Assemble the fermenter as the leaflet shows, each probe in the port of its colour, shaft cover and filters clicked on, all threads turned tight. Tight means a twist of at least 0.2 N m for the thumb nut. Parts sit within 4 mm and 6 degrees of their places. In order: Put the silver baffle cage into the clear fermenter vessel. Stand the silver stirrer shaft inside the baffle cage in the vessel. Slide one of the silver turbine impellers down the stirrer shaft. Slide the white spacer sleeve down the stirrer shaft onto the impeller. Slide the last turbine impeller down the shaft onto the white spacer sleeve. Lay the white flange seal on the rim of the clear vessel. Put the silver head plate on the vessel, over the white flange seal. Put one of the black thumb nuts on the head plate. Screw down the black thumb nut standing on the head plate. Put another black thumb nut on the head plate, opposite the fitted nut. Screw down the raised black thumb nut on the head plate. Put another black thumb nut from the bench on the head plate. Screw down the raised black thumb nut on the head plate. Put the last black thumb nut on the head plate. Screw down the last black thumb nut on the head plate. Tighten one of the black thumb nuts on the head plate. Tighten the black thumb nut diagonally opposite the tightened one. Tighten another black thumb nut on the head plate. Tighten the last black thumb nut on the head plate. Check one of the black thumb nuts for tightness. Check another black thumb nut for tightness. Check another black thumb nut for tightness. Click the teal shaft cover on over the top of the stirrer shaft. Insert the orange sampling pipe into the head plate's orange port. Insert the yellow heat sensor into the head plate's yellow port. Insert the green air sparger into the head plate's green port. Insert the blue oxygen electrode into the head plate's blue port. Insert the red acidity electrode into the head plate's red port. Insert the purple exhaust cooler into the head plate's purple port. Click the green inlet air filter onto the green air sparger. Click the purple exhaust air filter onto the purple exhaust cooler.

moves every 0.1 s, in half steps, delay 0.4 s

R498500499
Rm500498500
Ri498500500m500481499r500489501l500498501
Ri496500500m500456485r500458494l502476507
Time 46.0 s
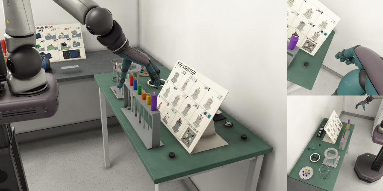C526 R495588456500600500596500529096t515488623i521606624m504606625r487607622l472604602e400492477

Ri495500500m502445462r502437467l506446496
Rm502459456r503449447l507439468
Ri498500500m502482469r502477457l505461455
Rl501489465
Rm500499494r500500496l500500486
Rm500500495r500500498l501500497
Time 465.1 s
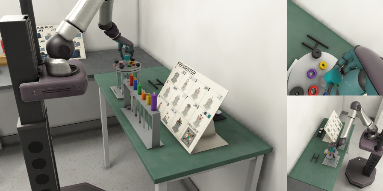C526 R475621633501600501596499529020t515524624i515573625m506544563r489542556l478541551e461512556

Rr500500502
Rm500500501r500500502l501500502
Rr500500502l501500502
Rr500500502
R498496496r500500502
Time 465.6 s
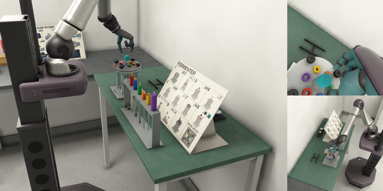C526 R475612633501600501596499529025t515519624i515575625m506543573r490540562l478539556e458507551

R498486496l500500501
R498476496
R498470496
R500472497
R498478499
R498488499
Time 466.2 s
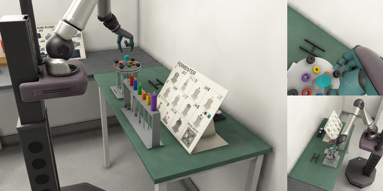C526 R474611633501600501596499529025t515519624i515575625m506543574r490540566l479539559e457507551

hold
hold
hold
R500494497
R500486497e503492500
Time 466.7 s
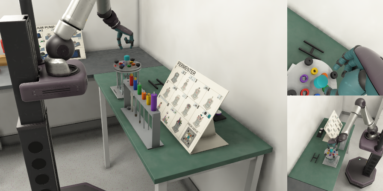C526 R474606633501600501596499529025t515519624i515575625m506543574r490540566l479539560e455505548

R500474497e504478501
R498460496e504462501
R498446496e502450501
R497432497e497440497
R497430497e497438497
R498432499e498438499
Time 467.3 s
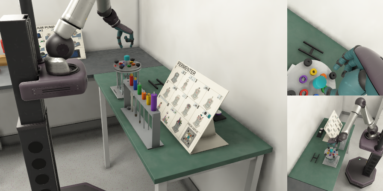C526 R475604633501600501596499529025t515519624i515575625m506543574r490540566l479539560e455504548

R500434497e498440499
R500438497e500442500
R498440496e500442500
R497440497e502442501
R497440497e502442501
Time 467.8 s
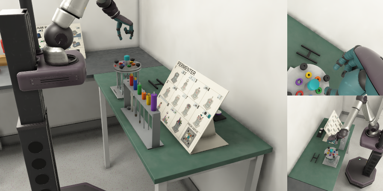C526 R474592633501600501596499529025t515519624i515575625m506543574r490540566l479539560e455493548

R497440497e502442501
R498442496e502442501
R498440496e502442501
R500440497e500442500
R500442497e502444501
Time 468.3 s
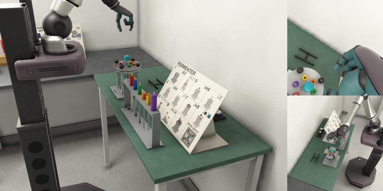C526 R474580633501600501596499529025t515519624i515575625m506543574r490540566l479539560e455481547

R500442497e502444501
R498446496e502444504
R498456496e506448508
R497470497e505464507
Re503480505
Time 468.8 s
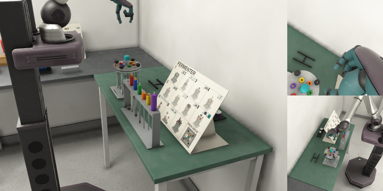C526 R474569633501600501596499529025t515519624i515575625m506543574r490540566l479539560e455470547

hold
hold
R498496496
hold
hold
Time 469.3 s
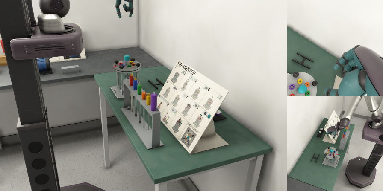C526 R474563633501600501596499529025t515519624i515575625m506543574r490540566l479539560e456461548

R511506478501498498500t500504500i500496500
R526516459503496500500
R546532432504492501500t500501500i500499500
R561542410506490502500t501508499i501492499m500500499r500500499l500501499
R571550395507490504500t500502500i500498500m500500501r500501500l500501500
R574554388507490504500t501509498i501491498m500500499r500500499l500500499
R575556383509490505500t499498501i499502501m500500501r500500501l500500501
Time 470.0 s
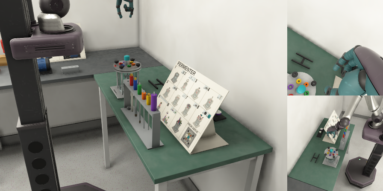C526 R476563631501600501595498530021t515522624i515572625m506543574r490540566l479539560e456461547

R572556381509488505500e519506430
R568558377509488505500e528514422
R560558373507488504500e535524410
R551558369507488504500e540534395
R542558367507488504500e542546377
